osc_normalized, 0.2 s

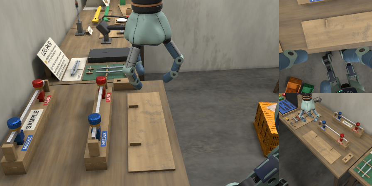R 470 -19 205, -1 -1 -100, -77 -64 1, 60, tips 0 -38 139, 33 18 139, -33 19 140. Camera 617 491 477, -21 -84 -50, -97 26 -3

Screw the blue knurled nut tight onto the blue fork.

done
